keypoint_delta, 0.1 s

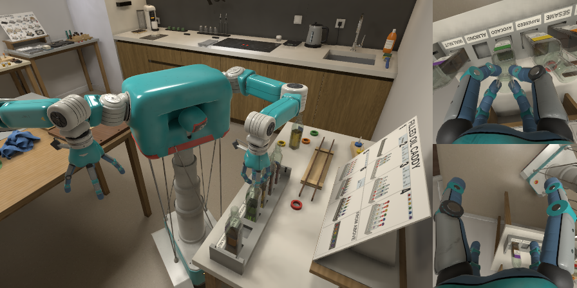R -350 487 540, 0 100 1, 87 0 50, 126, tips 0 -73 123, 72 0 123, 0 72 123, -72 0 123. L 120 585 633, 0 100 0, -2 0 100, 19, tips 0 16 123, 16 0 123, 0 -16 123, -17 0 123. Base. Camera 1627, -1 57 82, 100 2 0

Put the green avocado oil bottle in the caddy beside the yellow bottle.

R500500500i500500500r500500500 L500497500500501506501501497t500503500i503500500m500498500r498500500 B500500500
